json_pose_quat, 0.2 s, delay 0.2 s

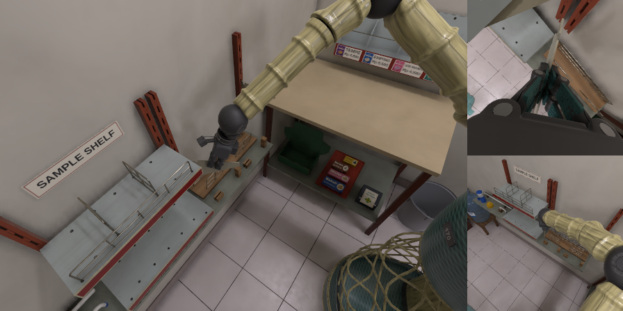R 870 -109 255, 34 7 -94, 19 -98 -1, 3. Base. Camera 617 352 951, 22 -58 -79, -96 -29 -6
{"arm": {"position": [0.870, -0.109, 0.255], "rotation": [0.021, -0.980, -0.092, -0.174], "gripper": 0.003}, "base": [0.000, 0.000, 0.000]}

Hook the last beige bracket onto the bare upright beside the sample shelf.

{"arm": {"position": [0.876, -0.093, 0.293], "rotation": [-0.006, -0.983, 0.059, -0.174], "gripper": 0.000}}
